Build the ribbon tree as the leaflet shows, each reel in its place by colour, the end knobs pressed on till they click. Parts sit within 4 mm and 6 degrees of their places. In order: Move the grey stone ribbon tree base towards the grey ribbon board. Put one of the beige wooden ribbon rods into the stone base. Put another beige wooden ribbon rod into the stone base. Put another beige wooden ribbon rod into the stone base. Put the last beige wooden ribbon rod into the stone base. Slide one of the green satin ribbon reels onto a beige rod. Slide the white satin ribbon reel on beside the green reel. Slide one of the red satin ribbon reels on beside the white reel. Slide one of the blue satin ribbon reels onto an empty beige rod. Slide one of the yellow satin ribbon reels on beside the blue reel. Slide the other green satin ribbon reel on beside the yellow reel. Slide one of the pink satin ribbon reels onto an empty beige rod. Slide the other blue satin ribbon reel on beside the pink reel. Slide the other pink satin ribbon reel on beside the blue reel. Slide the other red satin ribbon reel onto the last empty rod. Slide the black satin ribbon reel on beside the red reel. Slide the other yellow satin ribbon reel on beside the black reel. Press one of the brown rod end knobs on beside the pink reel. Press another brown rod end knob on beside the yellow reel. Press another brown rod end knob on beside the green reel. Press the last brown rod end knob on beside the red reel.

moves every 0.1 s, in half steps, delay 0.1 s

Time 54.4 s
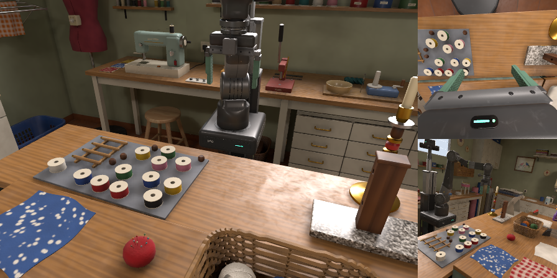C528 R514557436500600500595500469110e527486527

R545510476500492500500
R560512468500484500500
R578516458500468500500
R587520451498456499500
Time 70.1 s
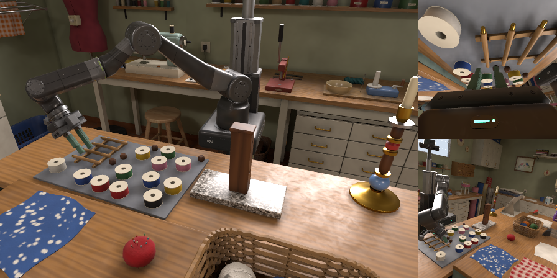C528 R394624463553582478538500593028e444537503

R502510501
R502526501
R501540503
R501544503
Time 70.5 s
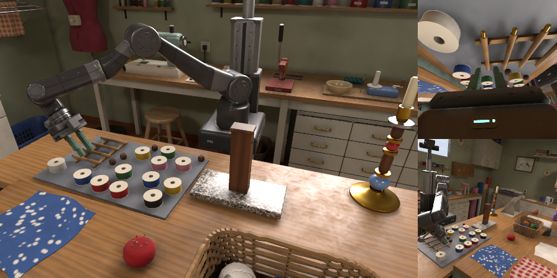C528 R394628463553582478538500593028e444539502

R502536501
R504524502
hold
hold
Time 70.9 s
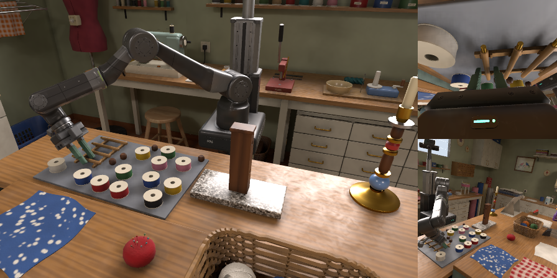C528 R394635463553582478538500593028e442542501

R502498501
R502498501500500500472
R502500501
hold
hold
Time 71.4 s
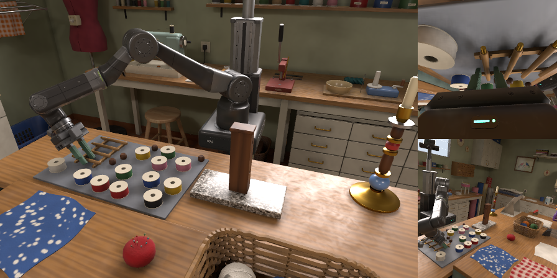C528 R394635463554582478538500593028e442543501

hold
hold
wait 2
R502484501
R504470502
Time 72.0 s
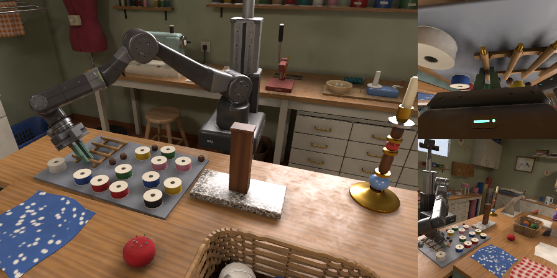C528 R394635463554582478538500593010e442543501

R513464501
R525466502503498499500
R545466502506496501500
R564464504510492502500
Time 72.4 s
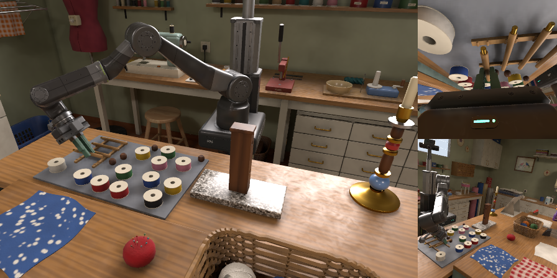C528 R397628464554582480537499593010e444538502

R581458505516488509500
R590456509522484519500
R593454508525478528500
R592454510523474532500
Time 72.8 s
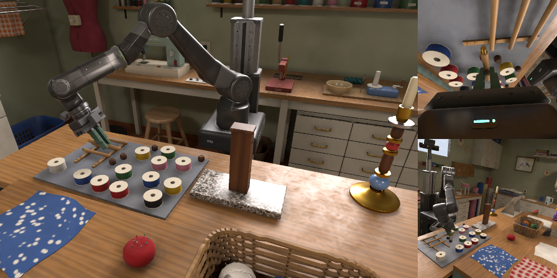C528 R415620465546588496529490595010e458522500

R590454509522468534500
R590454509520464533500
R590454505518460532500
R588456504517458531500
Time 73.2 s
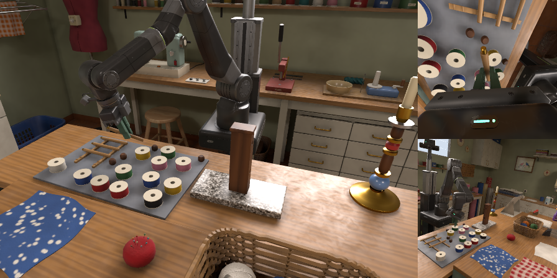C528 R434610466521596518509479597010e482505501

R585458501515456531500
R583458500513454530500
R581460499514452528500
R580464496513452525500
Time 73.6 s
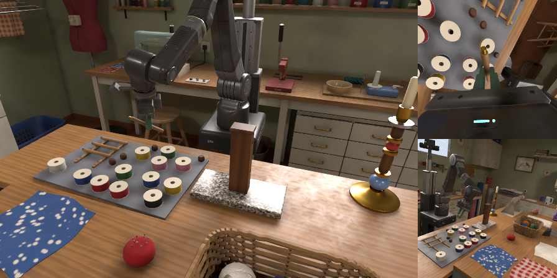C528 R452601466490595531482468593010e503495506

R578468493511452525500
R576468492509452524500
R575470489509452524500
R574474487509450524500
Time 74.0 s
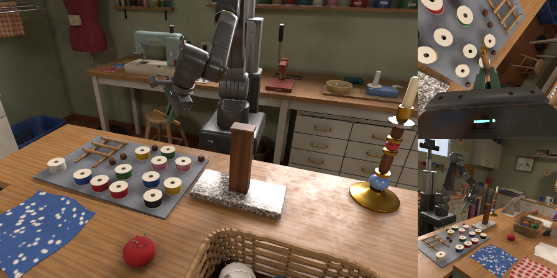C528 R468594464461587530458455578010e518490514

R574478482509450524500
R574480482509452524500
R573482480509452524500
R574486476508452526500
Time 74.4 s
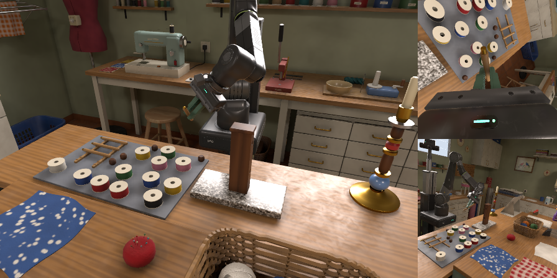C528 R482590461440577519444442559010e527488520

R574490472510452526500
R574494472511454529500
R574498467510456531500
R575502465511458534500
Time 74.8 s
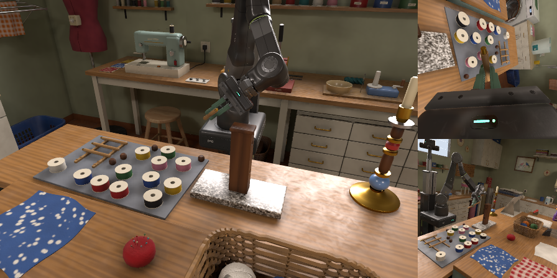C528 R501587454420560496442424529010e535488520

R576506462511458535500
R578510458510460537500
R579514456509462539500
R578520454507464543500
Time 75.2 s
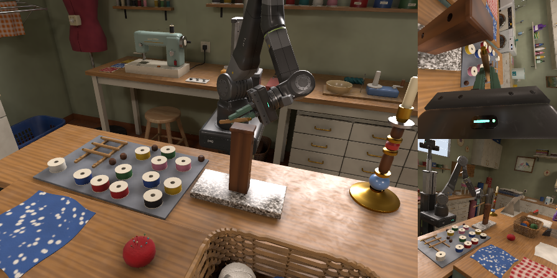C528 R518589445411538474459409507010e546493511

R578526452503464543500
R580530448501466542500
R577534449500472535500
R571538453497478527500
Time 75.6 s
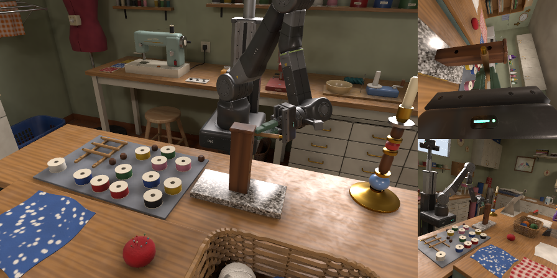C528 R533593436412514454485401498010e563504496

R556534462495486515500
R542528470497490507500
R524520480
R512514488
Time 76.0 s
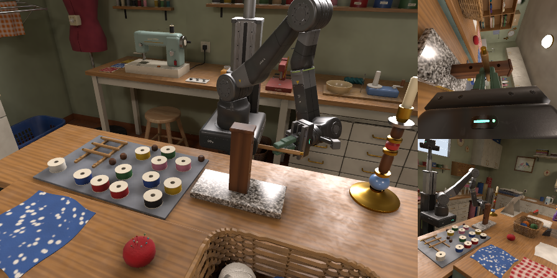C528 R547602426418501443500400500010e575517487

R504506495
R503502499
hold
R499500502499500502500
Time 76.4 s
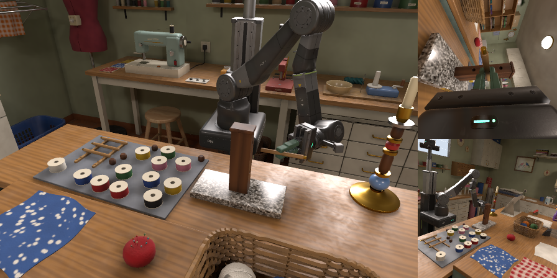C528 R548603425418501443500400500010e576519485

hold
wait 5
R497498501
R495498502
hold
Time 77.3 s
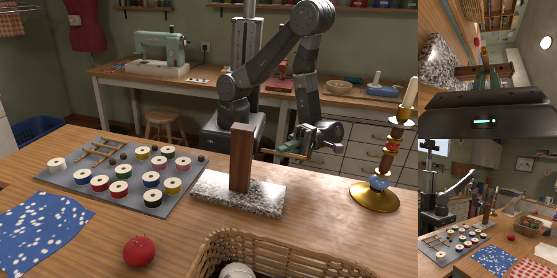C528 R548603425418500443500400500010e576519485

hold
R497500501
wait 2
R495506496
R492516488
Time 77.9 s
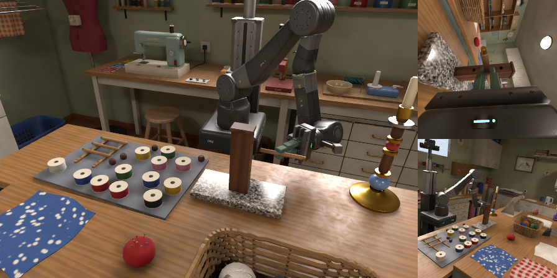C528 R548603425418500443500400500010e576519485

R488528477
R485538469
R482540466
R481540470
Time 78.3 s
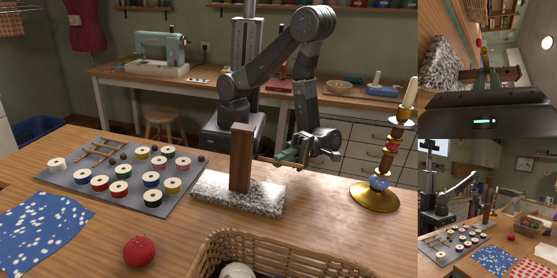C528 R546609420418500443500400500010e576524479

R480530480
R480518491
R482506501
R484500506
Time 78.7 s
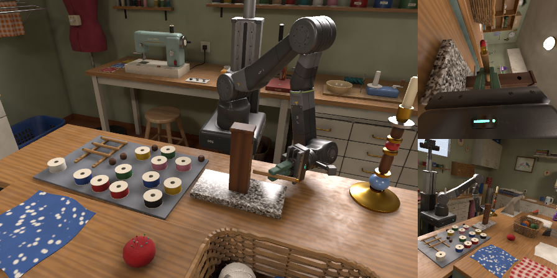C528 R542616415418500443500400500010e574530472

R486498507
R487498505
hold
R497498503
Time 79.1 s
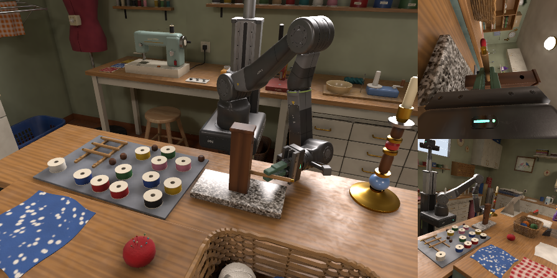C528 R539616416418500443500400500010e572530472

hold
hold
R487498505
R478498510
R475500511
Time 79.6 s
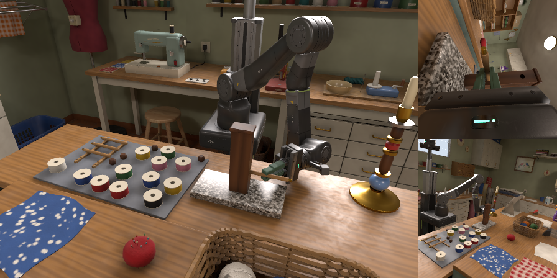C528 R538616416418500443500400500010e572529471

R482500507
R489498506
R494498504498500499514
hold
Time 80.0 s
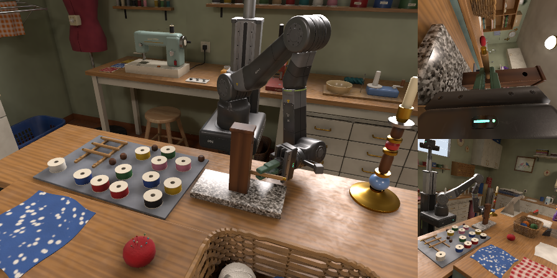C528 R534616418418500443500400500010e570529471

hold
hold
hold
hold
R504498515
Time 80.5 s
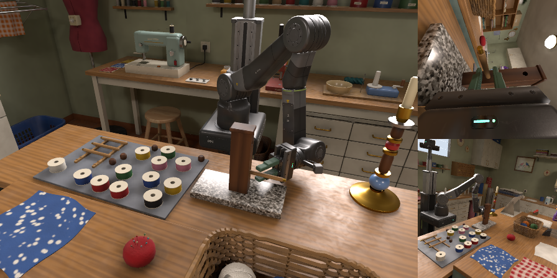C528 R534616418418500443500400501024e569529471

R509498530
R510492542502498501500
R505482548504498500500
R489466554505502494500
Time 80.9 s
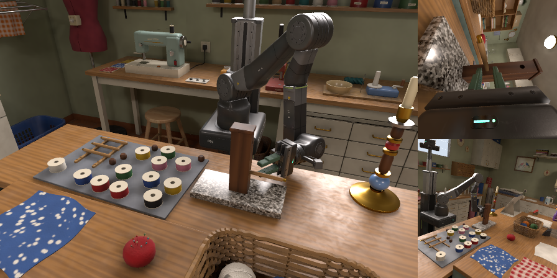C528 R535616423418500443500400500024e572528473

R471452555505508485504
R453444556504516471500
R441446553503524460500
R437452549498528451500
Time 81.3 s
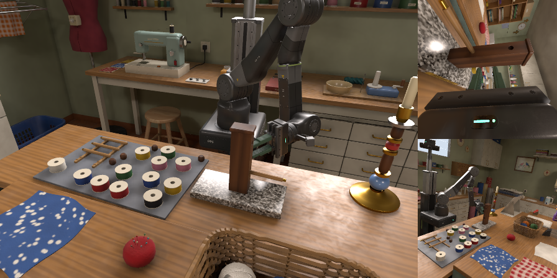C528 R529605436415515449485401497024e567513486

R436460541494530449500
R435466537491532452500
R433470533490534454500
R430474530487536455500
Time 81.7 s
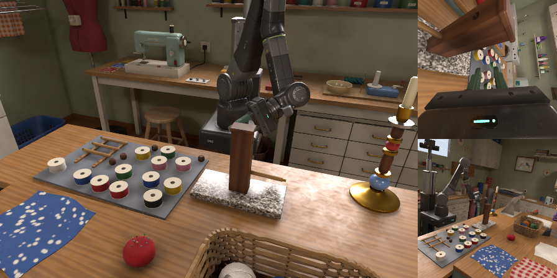C528 R517598443416541464454411506028e549495505

R429478527486536457500
R427482527485538460500
R425484526484540462500
R421488524482542466500
